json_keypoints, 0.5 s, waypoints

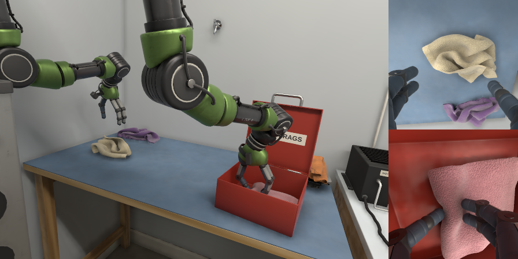R 438 -410 40, -1 -21 -98, -13 -97 21, 24, tips 0 -21 144, 12 20 146, -12 20 146. L 506 226 166, 14 -1 -99, 17 98 2, 100, tips 0 59 145, 12 -58 147, -12 -58 147. Base. Camera -257 -481 397, 89 38 -25, 41 -91 7
{"right": {"points": [438.5, -385.0, 157.4, 440.7, -388.8, 35.5, 435.0, -431.4, 44.6], "thumb": [0.0, -21.0, 143.9], "index": [11.5, 19.6, 145.7], "middle": [-11.5, 20.4, 145.5]}, "left": {"points": [489.4, 226.4, 284.9, 516.1, 284.7, 167.2, 495.2, 166.9, 164.9], "thumb": [0.0, 59.1, 145.2], "index": [11.5, -57.7, 146.8], "middle": [-11.5, -57.6, 147.0]}, "base": [0.0, 0.0, 0.000]}

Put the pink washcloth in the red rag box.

{"right": {"points": [437.1, -388.7, 202.2, 439.8, -394.7, 80.9, 434.2, -430.8, 88.3], "thumb": [0.0, -18.6, 143.9], "index": [11.5, 16.7, 146.0], "middle": [-11.5, 17.7, 145.6]}, "left": {"points": [489.4, 226.4, 285.0, 516.1, 284.8, 167.2, 495.2, 166.6, 165.0], "index": [11.5, -58.0, 146.8], "middle": [-11.5, -58.0, 146.9]}, "base": [-0.1, 0.1, 0.000]}
